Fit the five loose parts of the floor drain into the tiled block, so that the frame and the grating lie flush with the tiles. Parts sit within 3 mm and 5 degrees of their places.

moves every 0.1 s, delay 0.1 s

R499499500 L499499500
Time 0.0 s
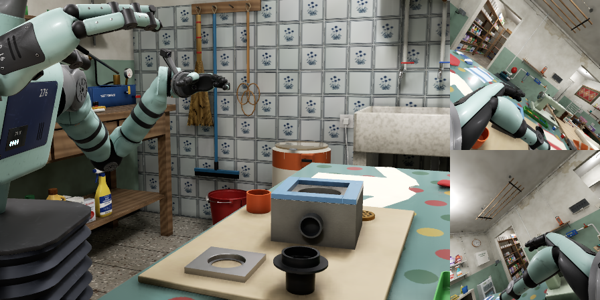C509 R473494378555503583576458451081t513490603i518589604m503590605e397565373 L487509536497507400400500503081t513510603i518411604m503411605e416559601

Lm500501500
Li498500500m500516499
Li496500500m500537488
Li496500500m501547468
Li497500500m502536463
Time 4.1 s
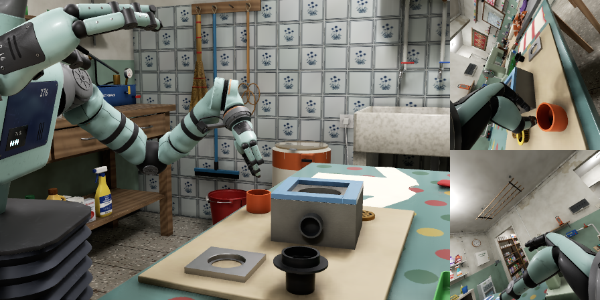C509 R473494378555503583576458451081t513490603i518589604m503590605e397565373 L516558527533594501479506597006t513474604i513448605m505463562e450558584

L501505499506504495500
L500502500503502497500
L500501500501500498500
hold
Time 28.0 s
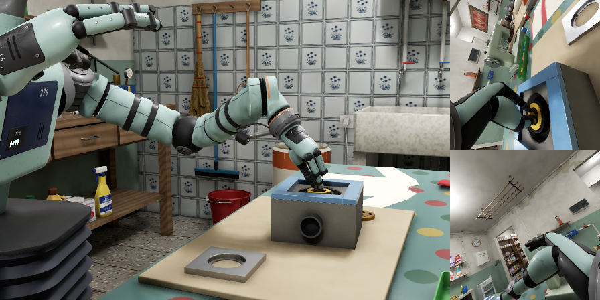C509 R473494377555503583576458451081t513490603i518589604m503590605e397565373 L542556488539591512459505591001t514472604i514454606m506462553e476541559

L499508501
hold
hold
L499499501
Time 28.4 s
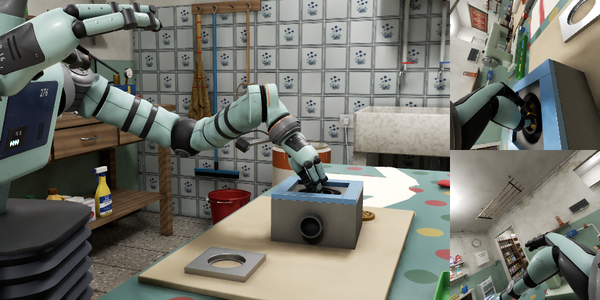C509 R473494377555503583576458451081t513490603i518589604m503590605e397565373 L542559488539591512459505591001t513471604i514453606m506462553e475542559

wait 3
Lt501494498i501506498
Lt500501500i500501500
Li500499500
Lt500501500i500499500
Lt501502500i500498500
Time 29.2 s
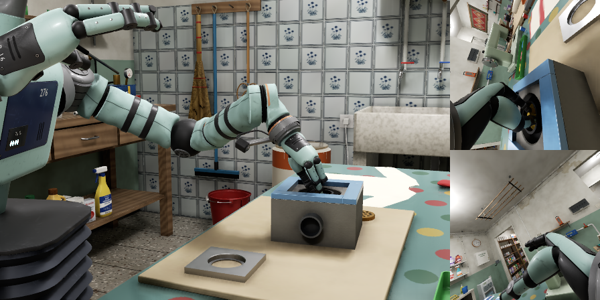C509 R473494377555503583576458451081t513490603i518589604m503590605e397565373 L542559488539591512459505591003t513473605i514452606m506462553e475542559

Lt501503500i500497500
Lt500505500i499494499m500502503
Lt500506500m500501503
Lm500501506
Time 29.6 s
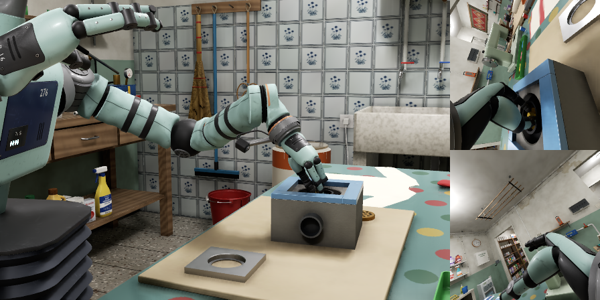C509 R473494377555503583576458451081t513490603i518589604m503590605e397565373 L542559488539591512459505591006t513475604i513448605m506463554e475542559

Lt500506500
L499493501
L498483501t500498500i500501500m500500504
L491478494499497500500t500500501i500499501m500500503
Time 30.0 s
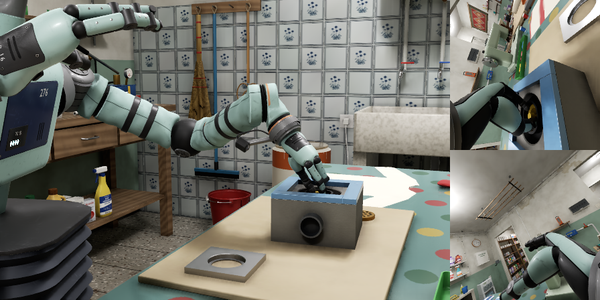C509 R473494377555503583576458451081t513490603i518589604m503590605e397565373 L542557488539591512459505591012t513479604i513446605m506464559e476540559

L480481482498492502500t500512502i499485502
L472488474497488505500t500528501i499471501
L468496471496486505500t500530498i500470498
L467502470496485505500t500521497i501480496e499510472
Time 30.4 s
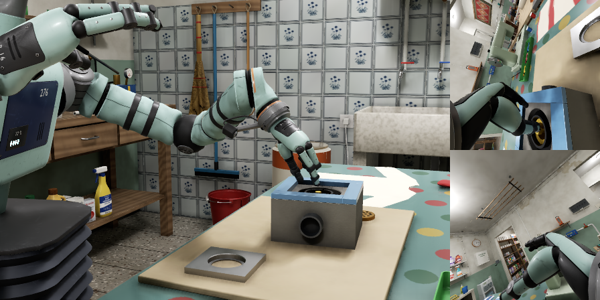C509 R472494377555503583576458451081t513490603i518589604m503590605e397565373 L533551479533593514447506584038t513495606i512425607m506464562e478540552

L465506469495484506500
L464509467495483506500
L464511466495483506500
L464515467495483507500t500501500
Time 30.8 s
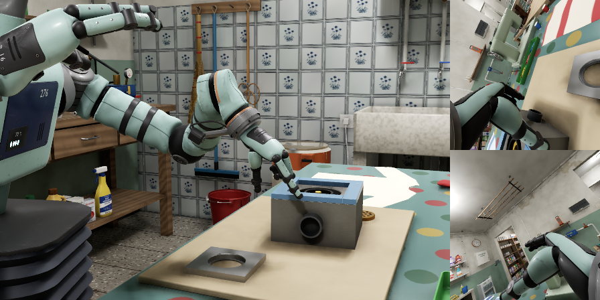C509 R473494377555503583576458451081t513490603i518589604m503590605e397565373 L518555464522597515427506568058t513510603i513415605m506464562e475545537

L465520469495483507500e493504470
L469522473496484506500e499494479
L476522479496486505500e496498482
L483518485497490504500e492505485
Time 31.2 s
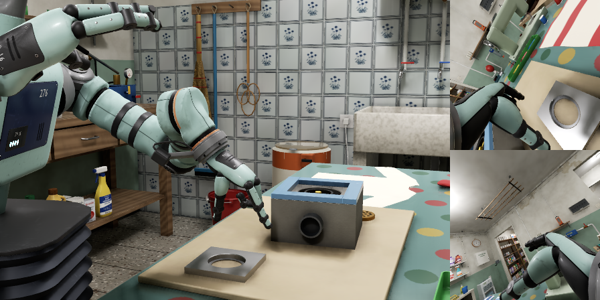C509 R473494377555503583576458451081t513490603i518589604m503590605e397565373 L503564450509599512412502547059t513511603i513415605m506464562e473546526

L488512492498494502500e493506490
L493507496498496501500
L496503498
L498501500500499501500
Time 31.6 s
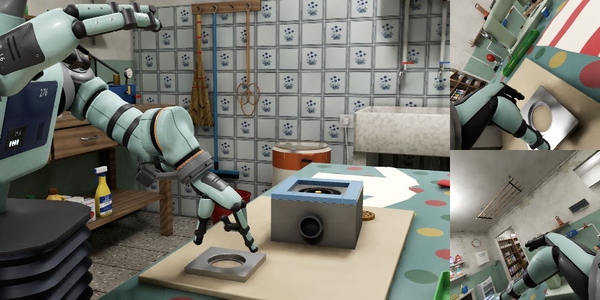C509 R473494377555503583576458451081t513490603i518589604m503590605e397565373 L499570446505599510408501539059t513510603i513415605m506464562e470548523

hold
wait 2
L499498501t500501500i500495498m500500501
Lt500506498i501489496m499496512
Lt498513493i503486493m498479529
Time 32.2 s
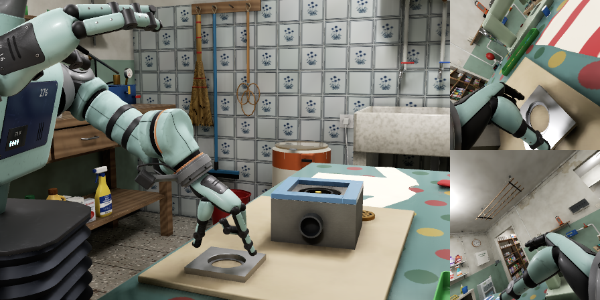C509 R473494377555503583576458451081t513490603i518589604m503590605e397565373 L499570446504599510408500538059t513511603i513415605m506464562e470548522

Lt499517489i504481489m498445532
Lt500515488i504483488m499433517
Li503487489m500449501
Li501494493
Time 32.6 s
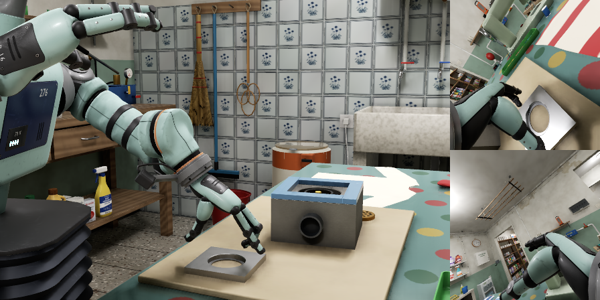C509 R473494377555503583576458451081t513490603i518589604m503590605e397565373 L499570446504599510408500538081t512529592i517395596m503406598e470548522

Lt501502498i501497495m500489495
hold
L499500501t500495505i500505504m500503504
L499504501499500500500t500491508m500505504
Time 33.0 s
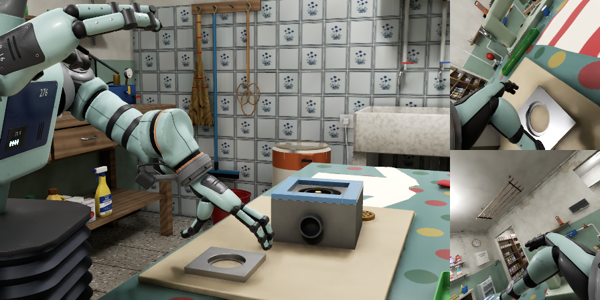C509 R473494377555503583576458451081t513490603i518589604m503590605e397565373 L499570446504599510408500538081t513531589i518390590m503390591e470548523

L499508501i500505504m500506504
L499509501t500498501i500505504m500506504
L499508501i500504503
L499508501t500501499
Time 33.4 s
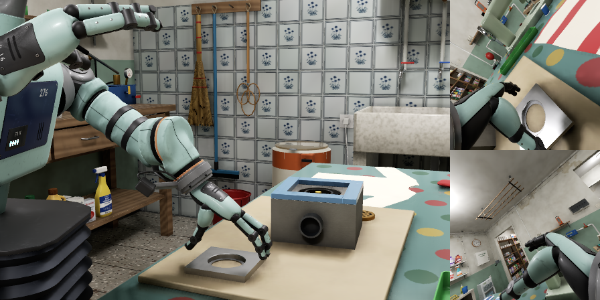C509 R473494377555503583576458451081t513490603i518589604m503590605e397565373 L499574446504599509408500538081t513523596i518396595m503396596e470549523

L499506501t500498501i500504502m500503502
L499503501t500497502i500503502
Lt500496503
Lt500497502
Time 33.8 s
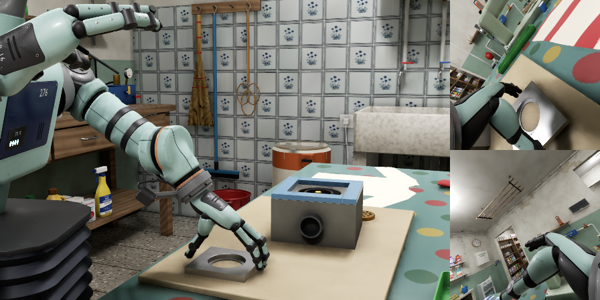C509 R473494377555503583576458451081t513490603i518589604m503590605e397565373 L499577446504599509408500538081t513523596i518401598m503401599e469550524

Lt500499500i500501501m500502501
L499499501t500497501m500500501
Lt500495502i500504502m500502501
Lt500500501i500502501m500501501
Lt500499501i500503501
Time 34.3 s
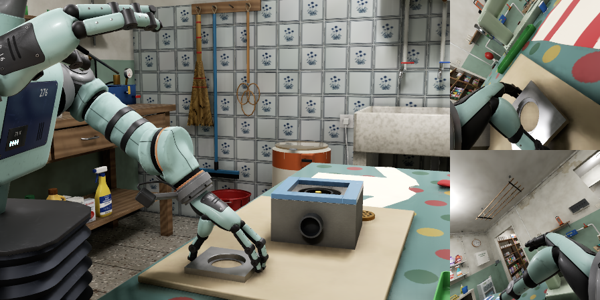C509 R473494377555503583576458451081t513490603i518589604m503590605e397565373 L499577446504599509408500538081t513517599i518404600m503403601e469551524

Lt500493503i500507503m500504501
Lt500484505i500512504m500507502
Lt500486504i500510503m500506501
Lt501486504i500510503
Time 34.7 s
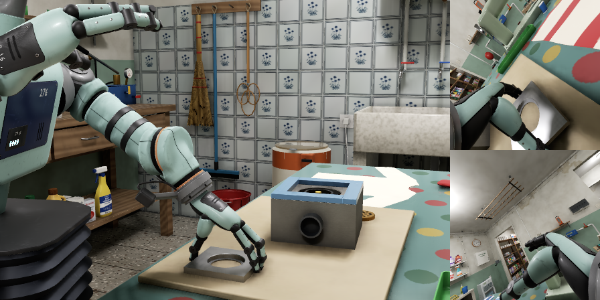C509 R472494377555503583576458451081t513490603i518589604m503590605e397565373 L499577446504599509408500538081t512515600i518407601m503406602e469550524

Lt501485504i500511503m500504501
Lt501483504i499512504m500506502
Lt500482504i499513504
Li499514504m500507502
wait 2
L500493502
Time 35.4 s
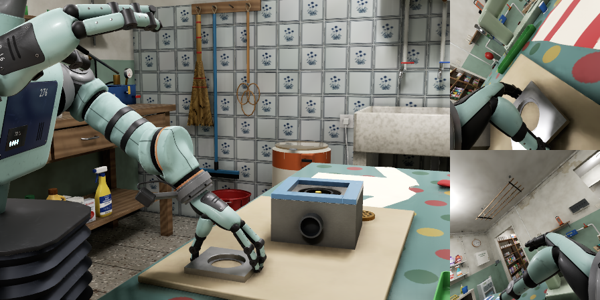C509 R473494377555503583576458451081t513490603i518589604m503590605e397565373 L499577446504599509408500538081t513514601i517406601m503406603e469550524

L501485503
L505476506
L509468510501499499500e510486502
L513462514e520471508
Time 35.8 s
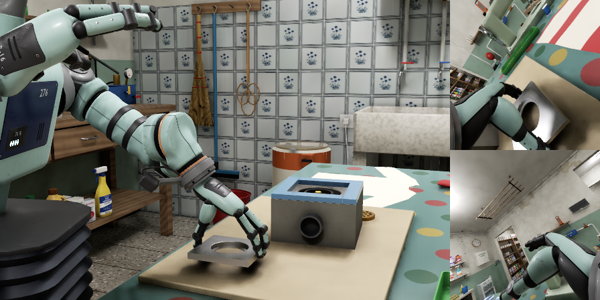C509 R473494377555503583576458451081t513490603i518589604m503590605e397565373 L501570448504599509408500538081t513514601i517406601m503406603e470549524

L517459518501499499500e523465513
L523462523501499498500e517472516
L528469527502499498500
L532478531502498499500
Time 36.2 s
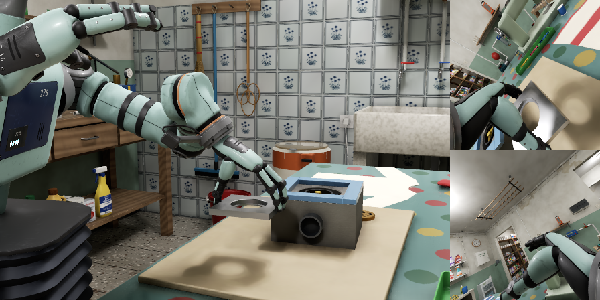C509 R473494377555503583576458451081t513490603i518589604m503590605e397565373 L512553458507599512407502537081t513514601i517406601m503406603e479535532

L534485533501498499500
L535490534501499499500
L535493534502499499500
L534495533502499498500
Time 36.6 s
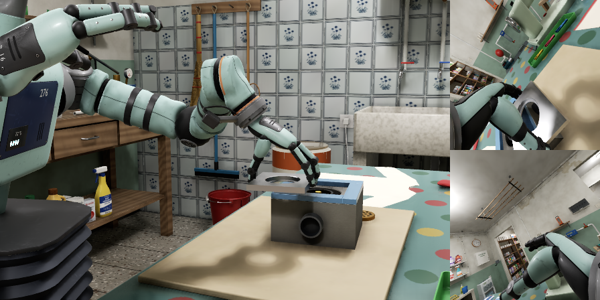C509 R473494378555503583576458451081t513490603i518589604m503590605e397565373 L527549473507599514406502535081t513514601i517406601m503406603e481532542

L533497532501499498500t499484503i500515504
L528500528501499499500
L522501522501499499500
L515501515
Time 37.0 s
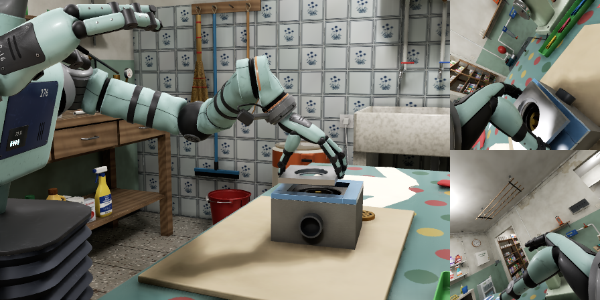C509 R473494378555503583576458451081t513490603i518589604m503590605e397565373 L540549485508598516406502533081t513514601i518406601m503406603e482530548

L508501510500499499500
L504499506
L501499503
L500498502
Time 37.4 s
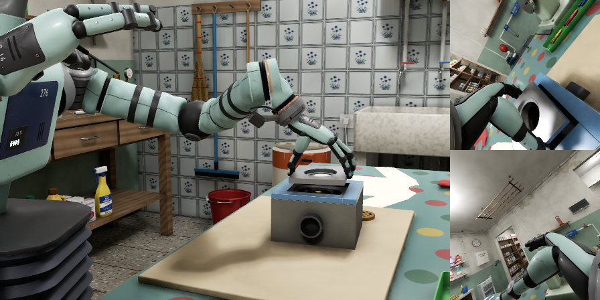C509 R473494377555503583576458451081t513490603i518589604m503590605e397565373 L543550487509598516406503533081t513514601i518406601m504406603e481530550

hold
hold
hold
L498502500503500497500
L498505500505500496500
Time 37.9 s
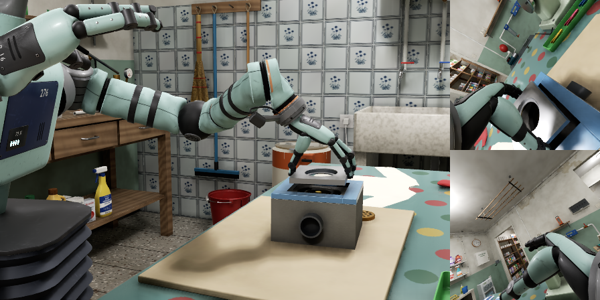C509 R473494377555503583576458451081t513490603i518589604m503590605e397565373 L544550488509598517406504533081t513514601i518406601m504406603e481531549

L499505500504500497500
L499503500
L497501501
L495500502
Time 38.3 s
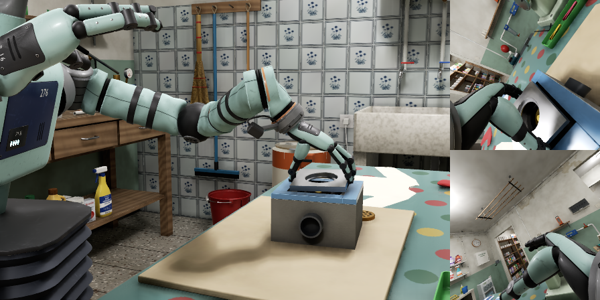C509 R473494377555503583576458451081t513490603i518589604m503590605e397565373 L544553487513597522406505533081t513514601i518406601m504406603e481532549

L496500501501500502500
L498500500501500504500
L499500498498500504500
L499500499496500503500t498485503i500516504
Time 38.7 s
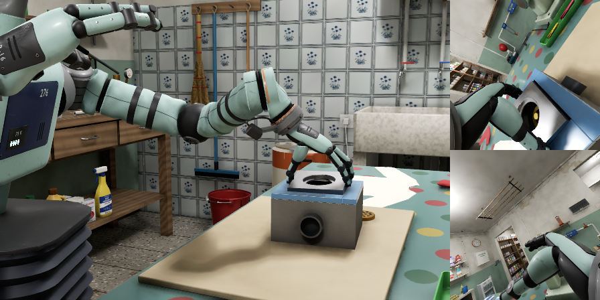C509 R473494377555503583576458451081t513490603i518589604m503590605e397565373 L543554487509597522406502533081t513514601i518406601m504406603e481532548

hold
L499499502498500500500t499489503i500512504m500506501
Lt500496501i500504501m500502500
L499498501499500500500t501500500i500499500m500499500
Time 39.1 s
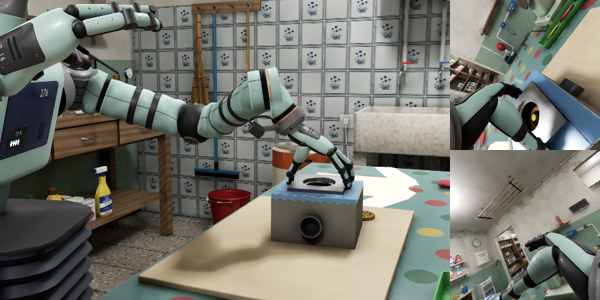C509 R473494377555503583576458451081t513490603i518589604m503590605e397565373 L543555487507598518405501533081t512514601i518406601m504406603e481532549

Lt500501499i500498499m500498499
Lt500502499i500498499m500498499
hold
Lt500502499i500500499m500498499
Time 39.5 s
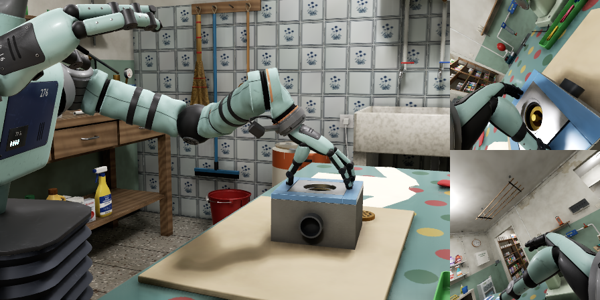C509 R473494377555503583576458451081t513490603i518589604m503590605e397565373 L543555487507598518405501533081t513516600i518403600m504403602e481532549

Lt500502499i499500500
hold
Li500499500
Lt500501500
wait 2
L502491504499501500500t500495503i500506503m500506503
L508484509499502501500
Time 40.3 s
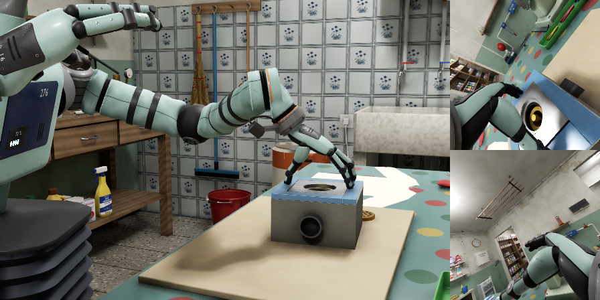C509 R473494377555503583576458451081t513490603i518589604m503590605e397565373 L543553487507598517406501533081t513518600i518404600m504403602e481532549

L519486520498505502500t500494503i500505503m500506503
L529492530496507502500t500495502i500501501m500501500
L534500535495508502500t500488504i500505502m500503501
L535509536494509502500t500498501i500503501
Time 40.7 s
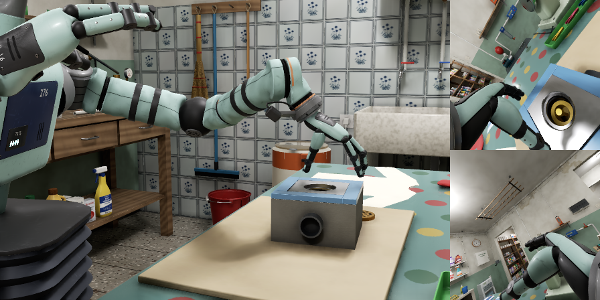C509 R473494378555503583576458451081t513490603i518589604m503590605e397565373 L555551498505599512409500542081t512510603i518409603m504408604e482528554

L531520533494509502500t500493502i500505502
L527528528495509502500t500503499i500499500
L519531520495508502500i500499500
L512528514496506501500
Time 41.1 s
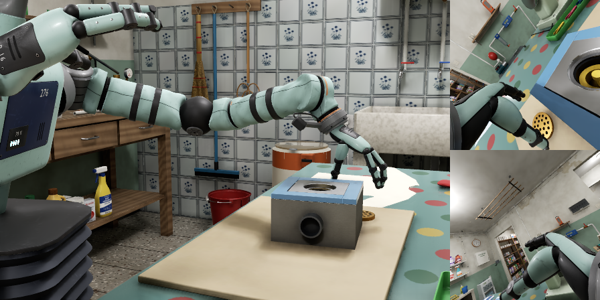C509 R473494377555503583576458451081t513490603i518589604m503590605e397565373 L567562510502600502416500554081t512509604i518411604m504411605e482528553

L506521509498504501500
L502513505499502500500
L500506502499501500500
L500502502
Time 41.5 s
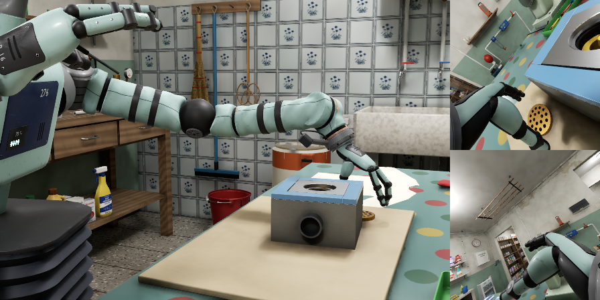C509 R473494377555503583576458451081t513490603i518589604m503590605e397565373 L570569512501600500418501558081t512510603i518411604m504411605e482529551

L499500502500501500500
hold
hold
hold
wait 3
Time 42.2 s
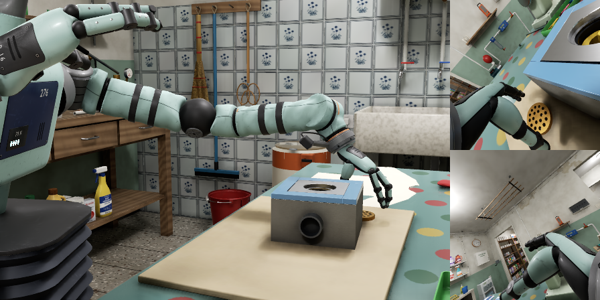C509 R473494377555503583576458451081t513490603i518589604m503590605e397565373 L570570513501600500419501558081t512510603i518411604m504411605e482529550

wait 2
Li498500500m500513500
Li497500500m500539488
Li496500500m501547471
Li497500500m501536461
Lm502516469
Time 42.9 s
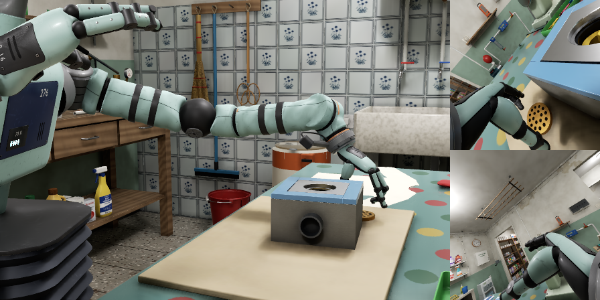C509 R473494377555503583576458451081t513490603i518589604m503590605e397565373 L570570513501600500419501558069t512510603i515411604m504447594e482529550

hold
hold
hold
L498502501t500491501i499505501
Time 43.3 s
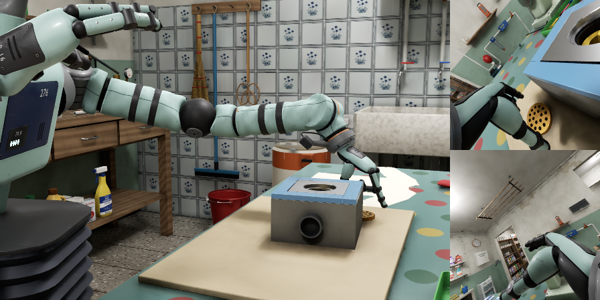C509 R473494377555503583576458451081t513490603i518589604m503590605e397565373 L570570513501600500419501558060t513510603i513411604m505463563e482529550

L497506500
L497508500i500505501
L498508501i500502500
L498509501499499500500i500500499
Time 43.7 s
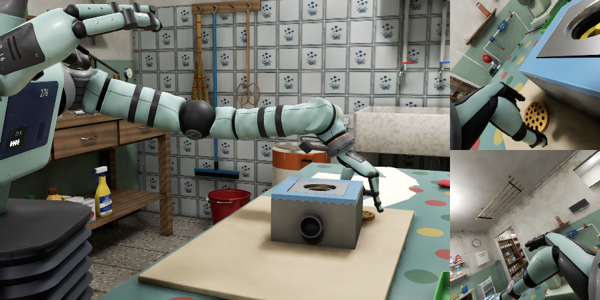C509 R473494377555503583576458451081t513490603i518589604m503590605e397565373 L569572513501600500419501558048t513502604i513419606m506463563e482530550

L498508501t500497500i500498499
L498504501i500497498
L498501501i500497498
Li500495498
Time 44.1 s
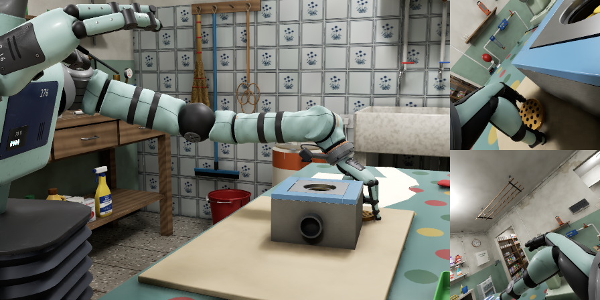C509 R473494377555503583576458451081t513490603i518589604m503590605e397565373 L569576513501600499418501558044t513500604i513423607m506463563e481531549

Lt500495501i500497500m500500499
Lt500490501i500502501m500500497
Lt500487501i500506501
Lm500500497
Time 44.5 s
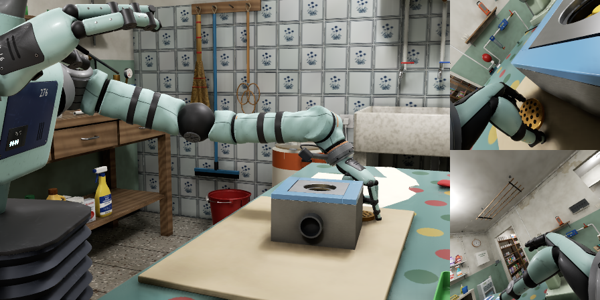C509 R472494377555503583576458451081t513490603i518589604m503590605e397565373 L569576513500600499418501558042t513498605i513422607m506463561e481531549

L499501500m500500497
hold
L499501501m500500497
hold
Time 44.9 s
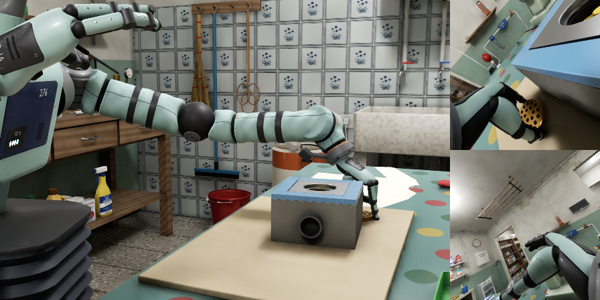C509 R472494377555503583576458451081t513490603i518589604m503590605e397565373 L569576512500600499418501558037t512494605i512426608m506463558e481531548

L499501501500500499500m500500497
hold
Lm500500498
L499498501m500499498
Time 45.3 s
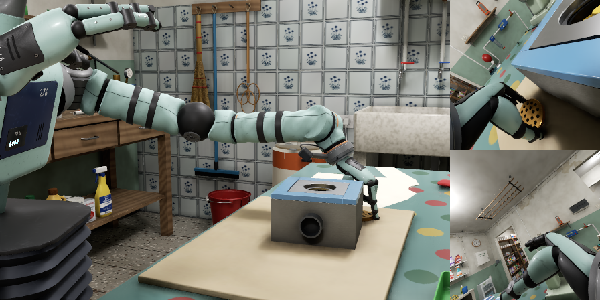C509 R472494377555503583576458451081t513490603i518589604m503590605e397565373 L569576512501600500418501558037t512494605i512426608m506463554e481531549

L499492501
L499482501
L498471501i501503500
L497462501t501495499
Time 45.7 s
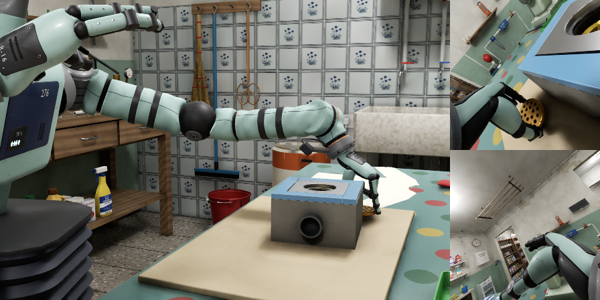C509 R473494377555503583576458451081t513490603i518589604m503590605e397565373 L570569512501600500418501558035t512491605i513425607m506462553e482529551

L496455501i500504500
L492454495t501494499
L484458487t500492500
L475469479i500503500e500497509
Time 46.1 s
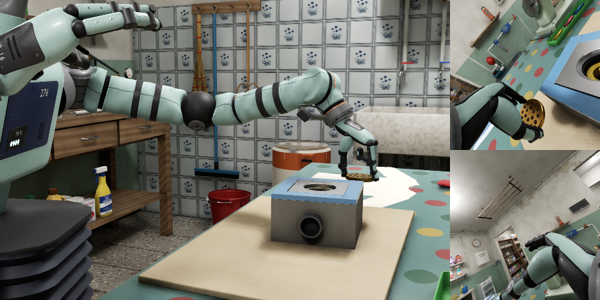C509 R473494378555503583576458451081t513490603i518589604m503590605e397565373 L566551509501600500418501558036t513493605i513427608m506462553e483524554

L468483473t500491500e498504509
L464494470i500503500
L463500469
L467503472
